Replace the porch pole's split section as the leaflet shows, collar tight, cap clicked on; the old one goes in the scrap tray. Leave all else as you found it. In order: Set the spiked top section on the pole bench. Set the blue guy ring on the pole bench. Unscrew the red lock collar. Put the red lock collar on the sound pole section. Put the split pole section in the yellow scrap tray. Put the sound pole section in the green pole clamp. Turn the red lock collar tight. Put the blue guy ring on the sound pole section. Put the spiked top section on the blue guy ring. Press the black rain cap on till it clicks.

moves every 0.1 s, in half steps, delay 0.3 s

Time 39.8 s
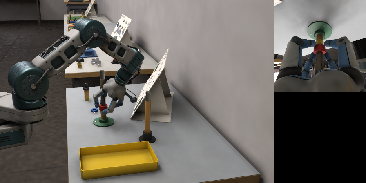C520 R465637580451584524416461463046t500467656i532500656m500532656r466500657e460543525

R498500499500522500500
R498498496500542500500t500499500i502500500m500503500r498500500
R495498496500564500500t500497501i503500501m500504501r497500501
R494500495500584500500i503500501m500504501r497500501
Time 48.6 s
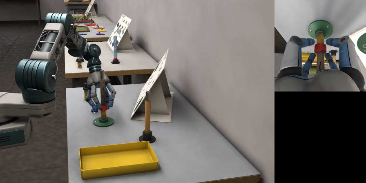C520 R464637582517584449586462467049t500466658i535500658m500533658r467500658e428544566

R501500498500492500500t500505497i491500496m500491497r508500497
R498500499500476500500t500508496i487500494m500488495r511500495
R497500497500458500500i488500496m500489496r510500496
R494498498500442500500t500508497i487500495m500489496r511500496
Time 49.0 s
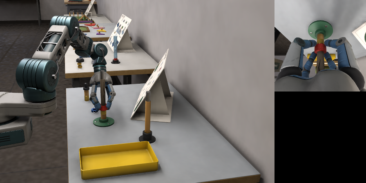C520 R464637582512584447583462459040t500470658i531500658m500529658r471500657e429546567

R495498496500426500500t500509497i486500495m500487495r513500495
R494498495498416499500t500510497i484500494m500486494r514500495
R495498493498412499500t500510496
R495498493500412500500e467462423
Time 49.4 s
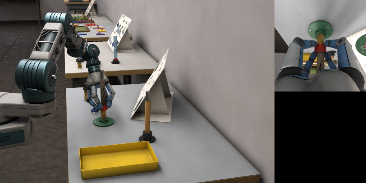C520 R464637582532584457592462495038t500471657i530500657m500528657r472500657e423540561

R497498492500412500500r514500494
R497498492500412500500
R498498490500412500500
R499498489500410500500
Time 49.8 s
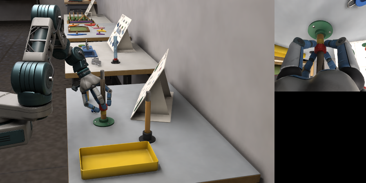C520 R464637582553584486576461552038t500472657i530500657m500528657r472500657e416532546

R501498490499410502500
R501498490497412500500
R504500490499412502500
R504500490499410502500t500509497m501485494
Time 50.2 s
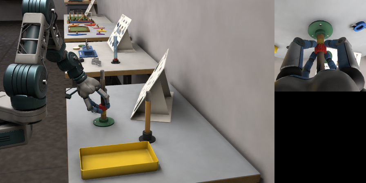C520 R464637581550584521528461588038t500472657i530500657m500529657r472500657e417524530

R505500491500410500500e550498434
R505500491500412500500
R507498492502410501500
R508498494500410503500
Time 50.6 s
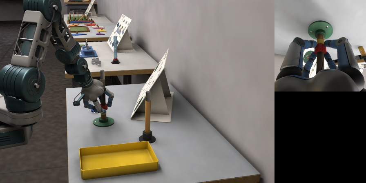C520 R464637581528584547469462587038t500472657i530500657m500528657r472500657e426521517

R507498495502410501500
R508498497500408500500
R508498497500408500500
R508500499500410503500
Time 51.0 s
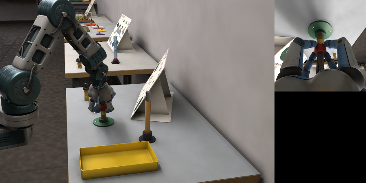C520 R464637581493584554423462550038t500472657i530500657m500528657r472500657e440527512

R507502501500418503500
R507502501500428500500
R506502500500444500500
R503502500500460500500t500508497i488499495m501488495r512499495
